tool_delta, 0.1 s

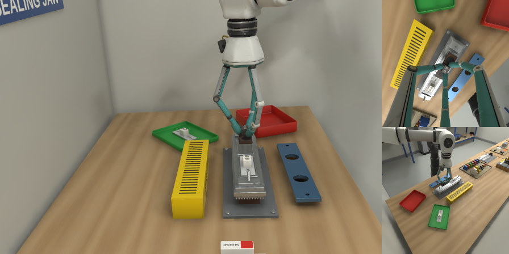R 94 333 829, 0 100 0, 100 0 -7, 18, tips 0 -12 199, 15 8 200, -15 8 200. Base. Camera 429, -2 36 93, 100 7 0

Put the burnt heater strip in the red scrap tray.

R500500493500500500485t500504499i491496498m508496497
